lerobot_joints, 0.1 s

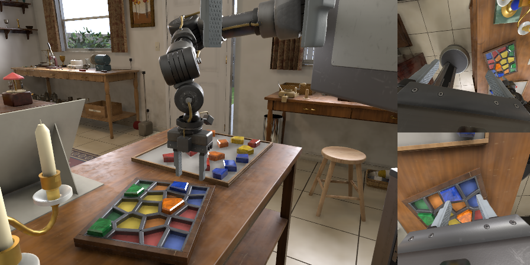R joints 83 40 -110 121 -71 -17 111, 404 -265 80, 0 0 -100, -84 54 0, 58. L joints 147 19 -124 125 -49 37 -137, 401 149 418, 0 0 -100, 49 -87 0, 110. Torso joints 785. Base. Camera 506 419 406, -17 -94 -29, -98 18 0
{"right_j1.pos": 83.4, "right_j2.pos": 40.3, "right_j3.pos": -110.5, "right_j4.pos": 120.8, "right_j5.pos": -70.9, "right_j6.pos": -17.1, "right_j7.pos": 111.5, "right_grip.pos": 53, "left_j1.pos": 147.3, "left_j2.pos": 19.0, "left_j3.pos": -123.7, "left_j4.pos": 125.1, "left_j5.pos": -49.2, "left_j6.pos": 37.4, "left_j7.pos": -137.0, "left_grip.pos": 100, "t1.pos": 785.2, "forward.pos": 0.0, "left.pos": 0.0, "turn_left.pos": 0.0}

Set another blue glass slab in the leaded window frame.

{"right_j1.pos": 82.6, "right_j2.pos": 48.4, "right_j3.pos": -112.1, "right_j4.pos": 128.3, "right_j5.pos": -71.1, "right_j6.pos": -20.7, "right_j7.pos": 104.3, "right_grip.pos": 53, "left_j1.pos": 147.3, "left_j2.pos": 19.0, "left_j3.pos": -123.7, "left_j4.pos": 125.1, "left_j5.pos": -49.2, "left_j6.pos": 37.4, "left_j7.pos": -137.0, "left_grip.pos": 100, "t1.pos": 785.2, "forward.pos": 0.0, "left.pos": 0.0, "turn_left.pos": 0.0}
